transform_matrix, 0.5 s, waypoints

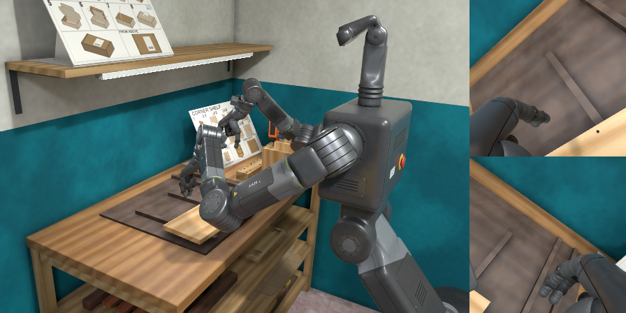R 509 -80 224, -17 6 -98, 98 5 -17, 38, tips 15 20 124, 23 73 125, 6 73 125, -10 40 66, -22 39 60. L 508 99 95, -29 -1 -96, -96 -5 29, 96, tips 15 12 123, 24 -102 126, 6 -106 125, -10 -40 67, -21 -38 62. Base. Camera -278 1110 689, 51 -79 -34, -83 -55 3
right matrix: -0.040 0.984 -0.172 0.509 0.997 0.051 0.062 -0.080 0.069 -0.169 -0.983 0.224; gripper: 0.038; thumb: 0.015 0.020 0.124; index: 0.023 0.073 0.125; middle: 0.006 0.073 0.125; ring: -0.010 0.040 0.066; little: -0.022 0.039 0.060
left matrix: 0.050 -0.956 -0.288 0.508 -0.999 -0.049 -0.010 0.099 -0.004 0.289 -0.957 0.095; gripper: 0.096; thumb: 0.015 0.012 0.123; index: 0.024 -0.102 0.126; middle: 0.006 -0.106 0.125; ring: -0.010 -0.040 0.067; little: -0.021 -0.038 0.062
base: 0.000 0.000 0.000

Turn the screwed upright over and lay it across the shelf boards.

right matrix: -0.005 0.943 -0.332 0.514 0.998 0.028 0.064 -0.016 0.069 -0.331 -0.941 0.170; thumb: 0.015 0.021 0.123; ring: -0.010 0.041 0.065; little: -0.021 0.039 0.060
left matrix: 0.065 -0.919 -0.389 0.514 -0.994 -0.028 -0.102 0.170 0.083 0.393 -0.916 0.100; gripper: 0.064; thumb: 0.015 -0.009 0.124; index: 0.023 -0.084 0.125; middle: 0.006 -0.084 0.125; little: -0.021 -0.039 0.061
